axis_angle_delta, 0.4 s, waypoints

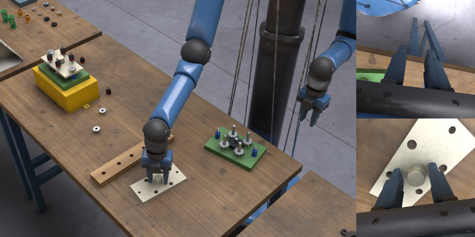R 601 -264 26, 0 0 -100, -21 98 0, 42. L 253 170 119, 0 0 -100, 43 90 0, 30. Base. Camera 1508 114 1215, -69 -24 -68, -32 95 0

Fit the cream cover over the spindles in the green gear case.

right position: 0.0 0.1 -0.2; rotation: -0.02 -1.00 0.06 0.1; gripper: 0.2
left position: 0.0 0.0 0.0
base: 0.0 0.0 0.0
